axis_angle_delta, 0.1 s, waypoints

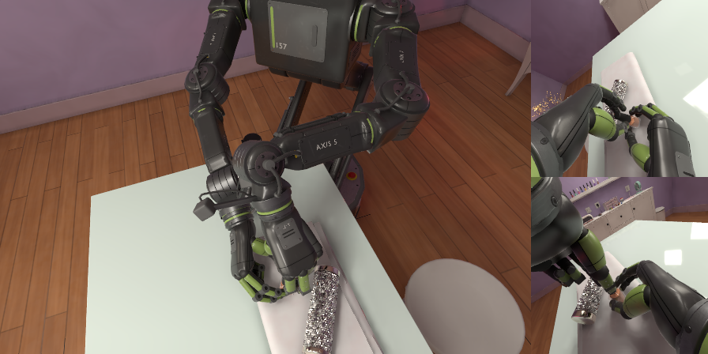R 667 228 50, 0 87 -50, 100 0 0, 23, tips 15 27 124, 24 64 125, 6 67 125, -10 43 56, -22 42 50. L 666 236 91, 0 0 -100, -57 -82 0, 20, tips 16 -30 124, 24 -64 125, 6 -65 126, -10 -42 60, -22 -40 54. Camera 866 345 655, -53 -34 -78, -46 88 -7

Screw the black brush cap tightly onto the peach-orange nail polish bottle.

right position: 0.0 0.1 0.0; rotation: -0.91 0.19 -0.38 0.8; gripper: 0.8; thumb: 0.1 2.6 -0.9; index: -0.2 -1.2 -0.4; middle: -0.1 -1.1 -0.4; ring: 0.1 -0.1 0.1; little: 0.1 -0.1 0.1
left position: -0.1 -0.1 0.0; rotation: 0.00 0.00 1.00 19.4; gripper: 1.0; thumb: -0.1 -0.4 0.0; index: -0.1 0.5 0.0; middle: 0.0 0.6 -0.1; ring: 0.0 0.1 0.7; little: 0.1 0.0 0.6
